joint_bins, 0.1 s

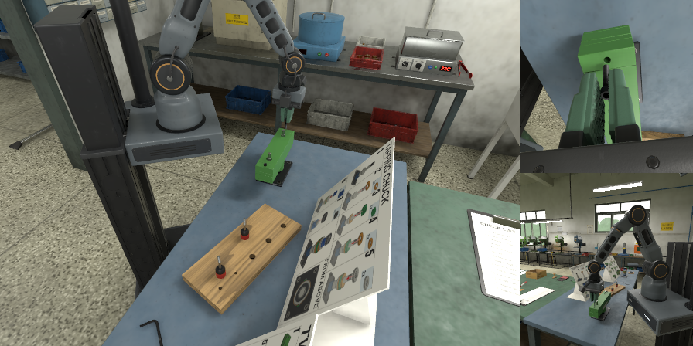R joints 8 20 128 0 33 -63, 408 -48 161, 0 0 -100, 82 -58 -1, 8. Torso joints 587. Base. Camera 80 -898 645, 21 75 -63, 97 -26 1

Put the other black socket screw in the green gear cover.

128 129 128 128 127 128 1 128 128 128 128
